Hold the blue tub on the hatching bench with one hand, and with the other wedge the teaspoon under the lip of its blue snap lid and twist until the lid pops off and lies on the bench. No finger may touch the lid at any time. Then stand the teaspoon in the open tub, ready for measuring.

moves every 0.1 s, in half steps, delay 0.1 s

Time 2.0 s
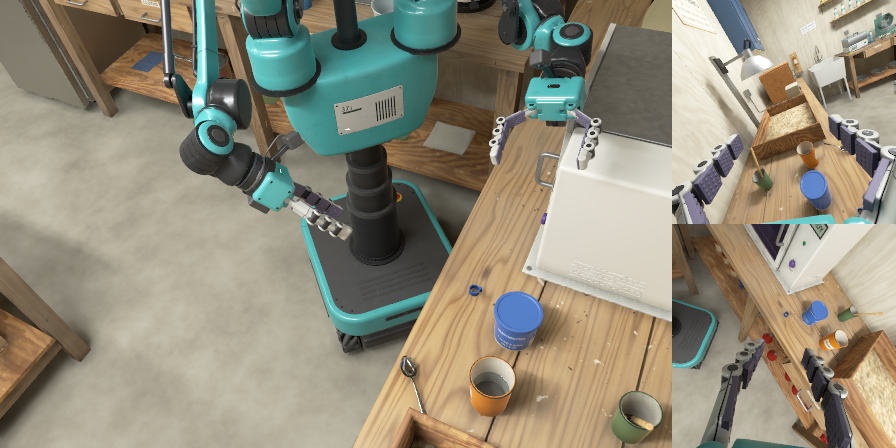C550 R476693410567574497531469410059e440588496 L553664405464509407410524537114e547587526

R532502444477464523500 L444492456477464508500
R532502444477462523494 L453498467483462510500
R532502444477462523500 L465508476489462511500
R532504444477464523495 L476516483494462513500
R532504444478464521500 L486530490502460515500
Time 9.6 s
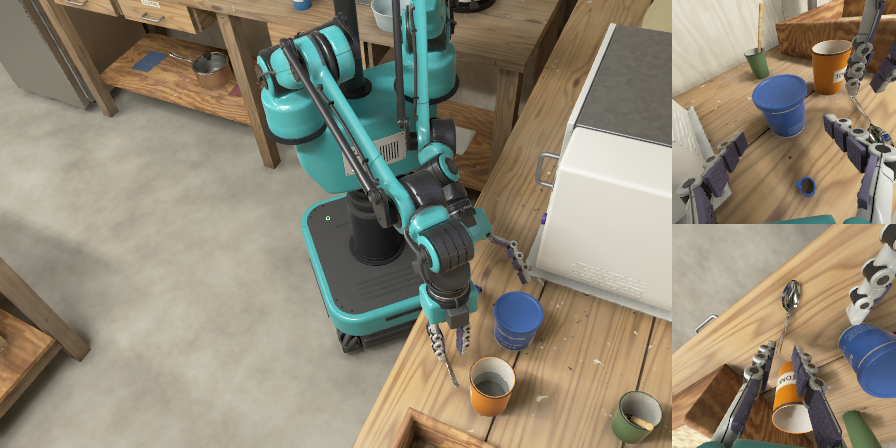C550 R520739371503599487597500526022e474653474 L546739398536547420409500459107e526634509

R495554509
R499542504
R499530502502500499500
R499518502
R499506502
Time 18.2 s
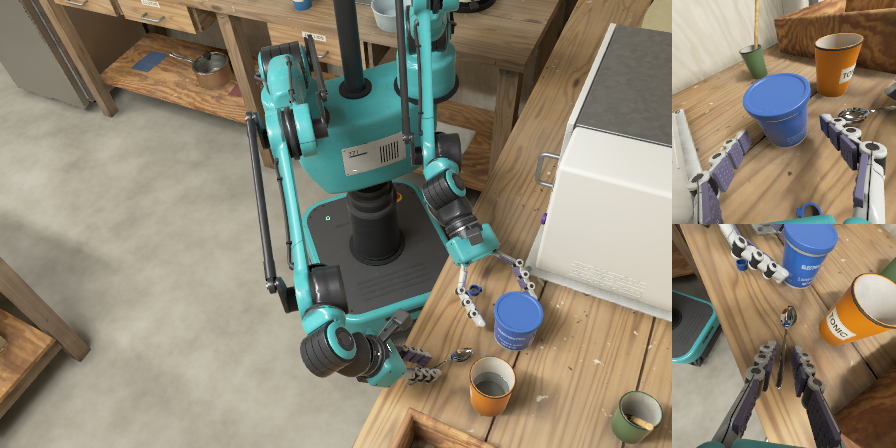C550 R509746366557579523540497409022e456678456 L549744390537547420409500459099e527639503

R503512503 L511512476
R501508502 L509508482
R499504502 L508506488
L506502493
hold
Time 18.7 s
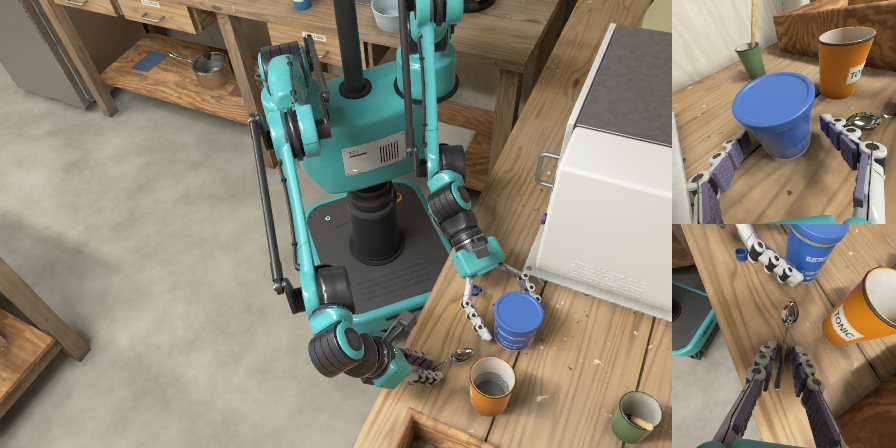C550 R510748366555581522542496409022e457679456 L551747386537547419409500459099e528644499

hold
R499500502500500500478 L500498500500500500463
hold
hold
L501496502
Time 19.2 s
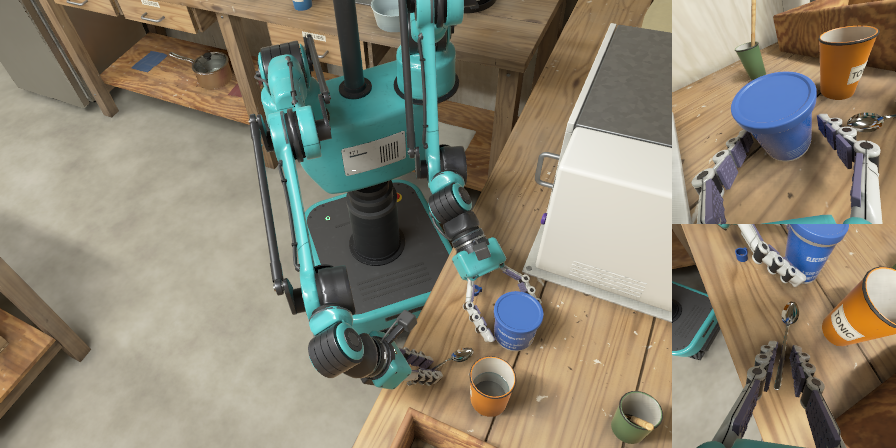C550 R510748366555581522542496409007e457680456 L551747385537547419409500459073e528644499

L501496502
hold
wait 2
R501474504501504496500
R501452504503510490500 L502496501
R502438515507518483500 L502496499
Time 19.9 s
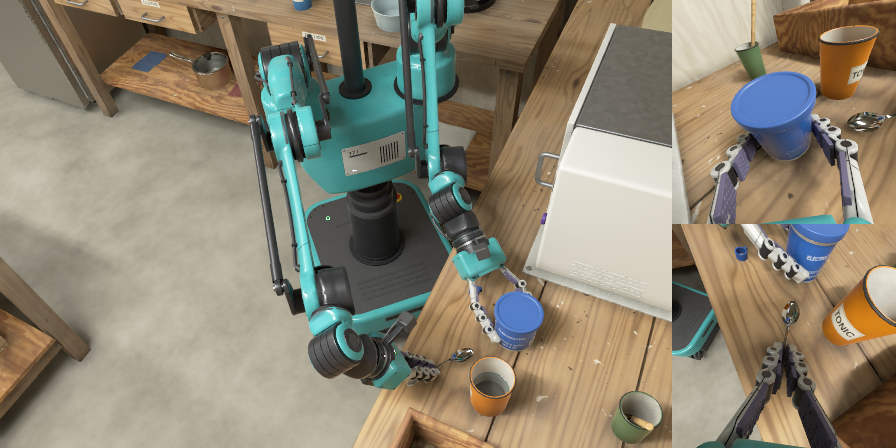C550 R510747366556580522541496409006e457678457 L551747385537547419409500459072e528644499

R503444528509524475500 L503494495
R504460545510528470500 L505494495
R504474555511530468500 L505496495
R507488560511530466500 L503496497
R513498559511530468500 L503496497
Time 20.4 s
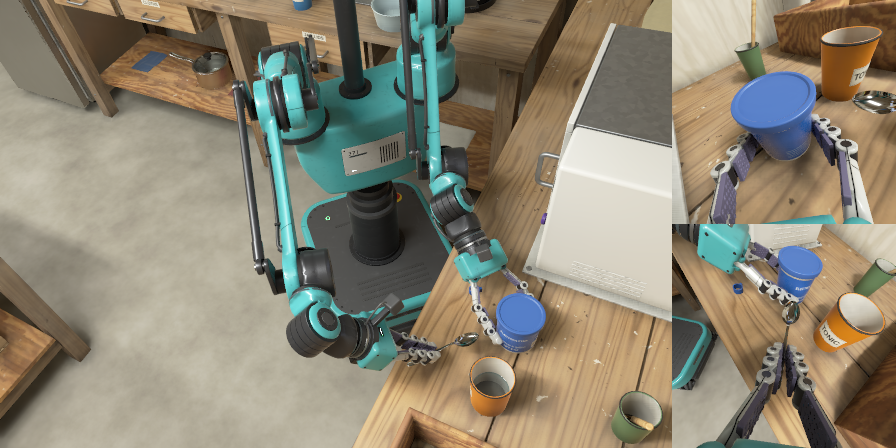C550 R510739372573567515523496403006e452660464 L552747384537547420409500459072e529644499

R520506547510526470500 L502498499
R526512534509522473500 L502500501
R530518519507516481500 L499502502
R530520510506512487500 L499502502
R524516504
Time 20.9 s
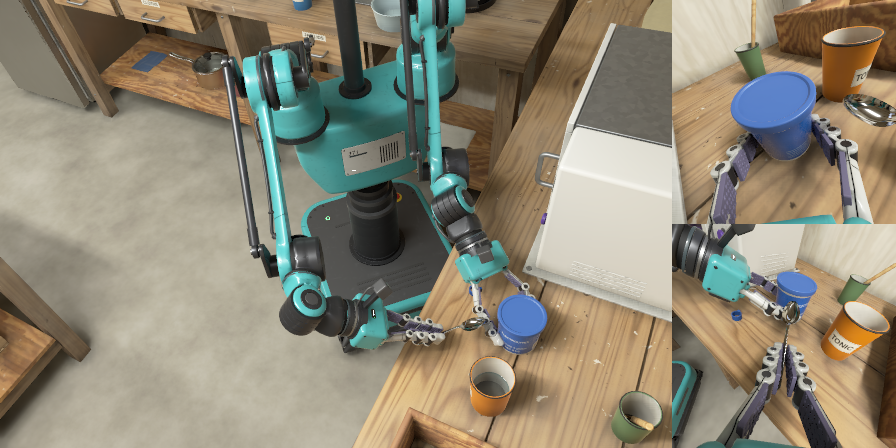C550 R514741380585552505507499400006e451656466 L553747384537547419409500459072e529645498

hold
hold
hold
hold
R510498503498498499500
R518498503
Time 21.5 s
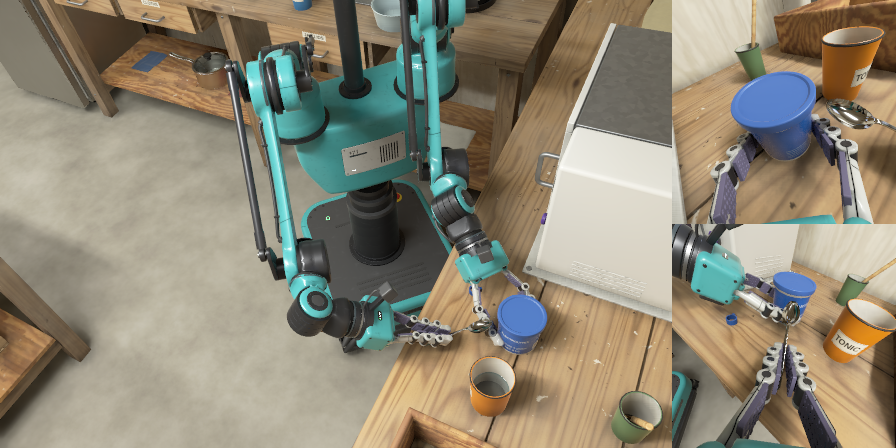C550 R517743380587549504504501400006e452657465 L553747384537546419409500459072e529645498

R524498502
R522496502
R514492502
R508490502
R508488502
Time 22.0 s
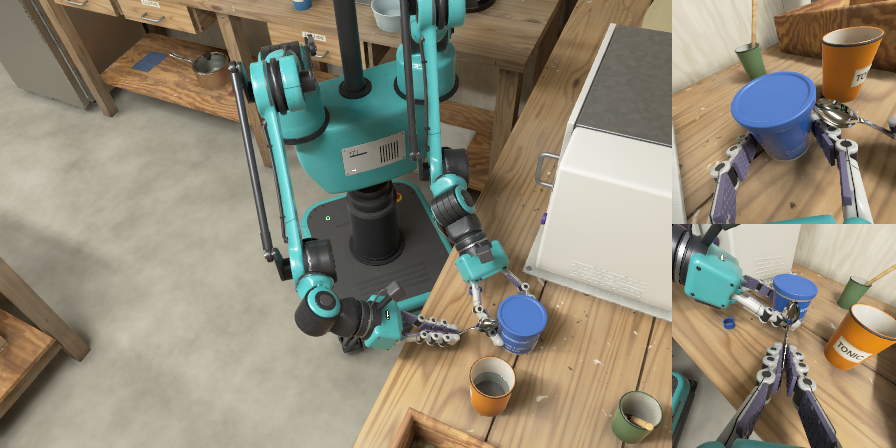C550 R520743380587549504505500400006e453658465 L553747384537546419409500459072e529645498

R510486503
R514486502502498499500
R516486502507496498500
R518488501517492498500
R518488501525488499500 L496504501
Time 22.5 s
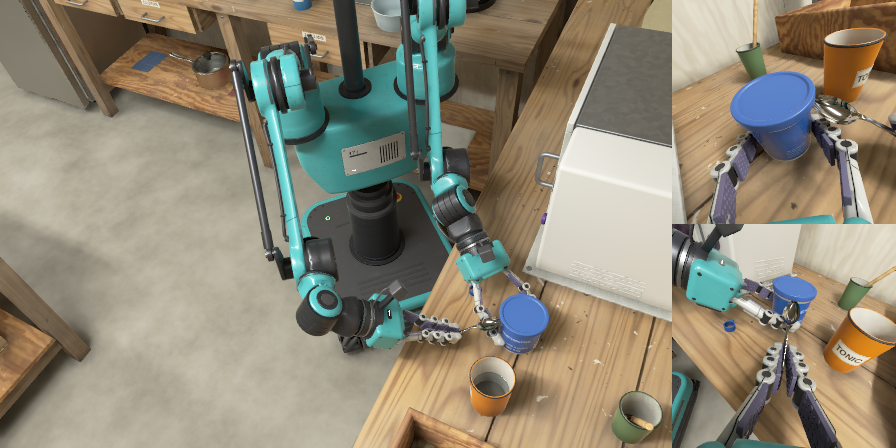C550 R521741380586550507507503400006e454658465 L553747384537546419409499458072e529645498

R516490500532486498500
R516492500534486497500
R516492500534486497500
R515494500532488496500
R514494502524492496500
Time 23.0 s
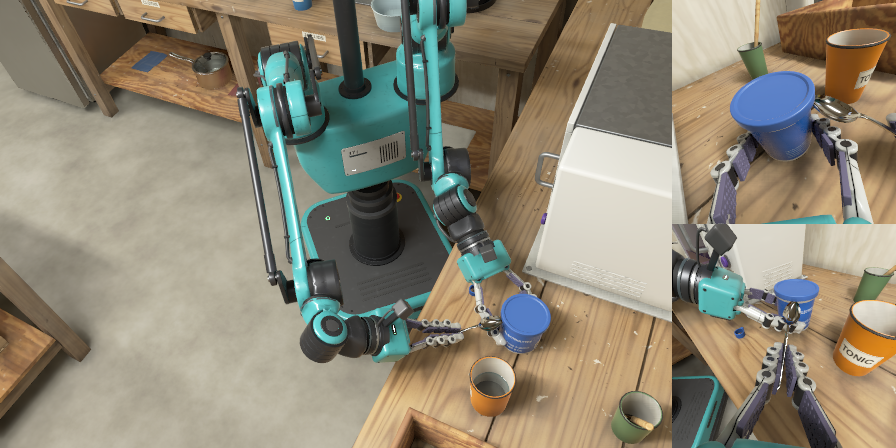C550 R522741379584548525516523404006e455668460 L554747384537546419409498458072e529645498

hold
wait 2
R514492504
hold
R515490504499502498500
R517488505493504496500
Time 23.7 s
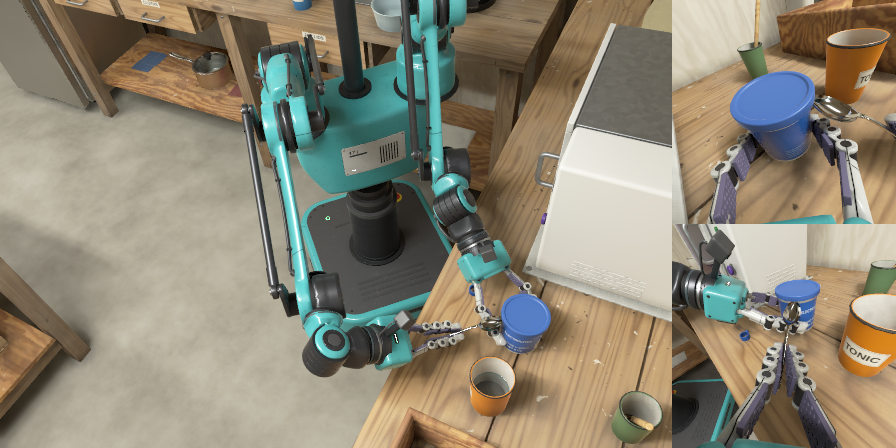C550 R522741379583546531518531407006e455675457 L554747384537546419409499458072e529645498

R519486505485506496500
R511490505476510498500
R507492506469512500500 L498502501
R505494505467514499500
R502496507467514499500
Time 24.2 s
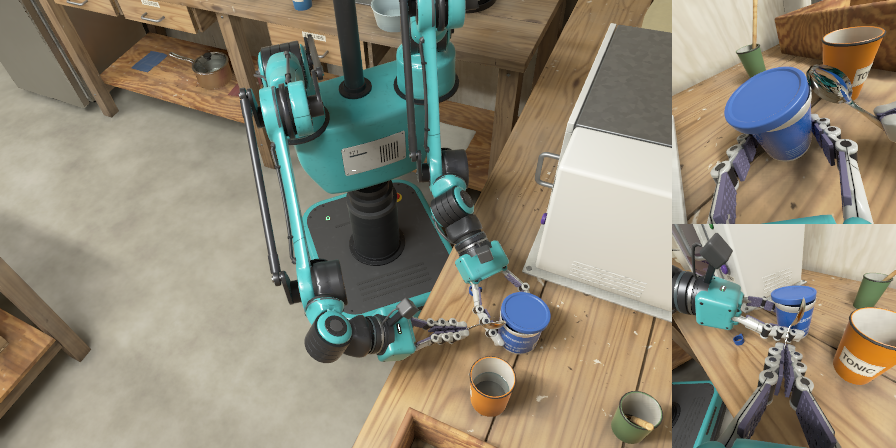C550 R525740380586547520513517402001e455664462 L553748384537545419409501458072e529645498

R503496505469512500500
R501496504475510500500
hold
hold
hold
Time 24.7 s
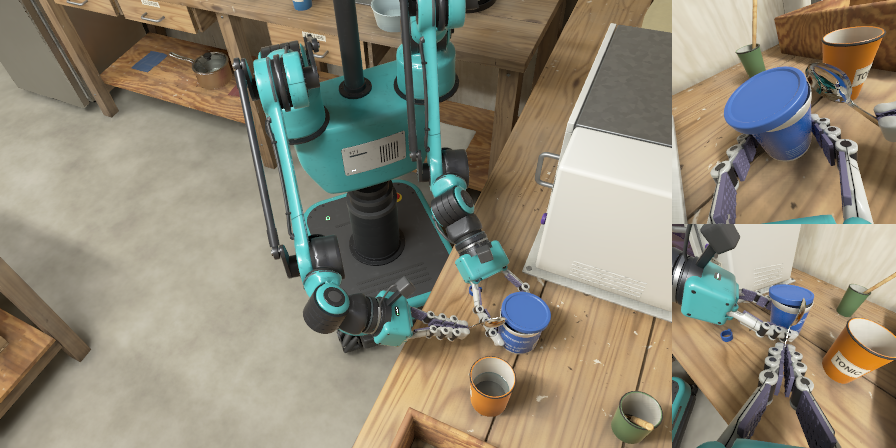C550 R525739380587549504505500400001e455656466 L553748384537545419409501459072e529645498

hold
R491486504498498516500
R482474505497498532500 L498500501
R479464509496496546500
R480460511495498550500 L498498501
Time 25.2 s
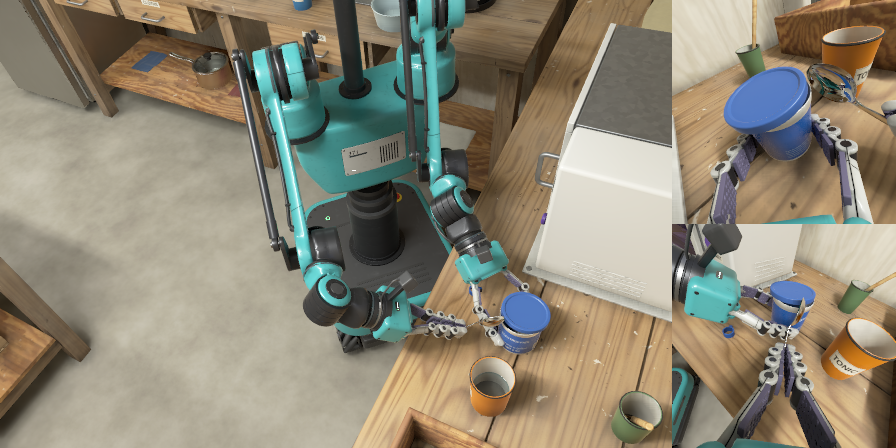C550 R523737381580560505506499400001e456651469 L553748384537546419409501459072e528645498

R484460512495498550500
R489460511495498550500 L499496502
R492458512495498550500
R498458514495496550500
R503458513495496550500
